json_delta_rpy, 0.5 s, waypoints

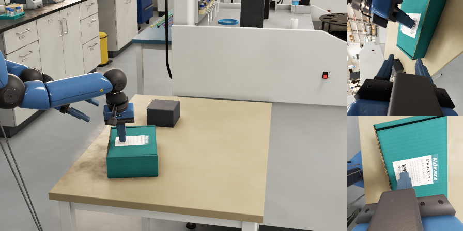R 495 53 91, 5 26 -96, 100 1 5, 0. L 387 137 157, 85 1 -53, -53 0 -85, 56. Base. Camera 590 -1428 746, 5 93 -37, 100 -6 -1

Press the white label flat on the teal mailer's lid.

{"right": {"position": {"x": 0.0, "y": 0.0, "z": -10.0}, "rotation": {"roll": -0.2, "pitch": 0.1, "yaw": -0.1}}, "left": {"position": {"x": 0.3, "y": -0.6, "z": -1.1}, "rotation": {"roll": -0.2, "pitch": 0.1, "yaw": 0.0}}, "base": {"forward": 0.0, "left": 0.2, "turn_left": 0.0}}
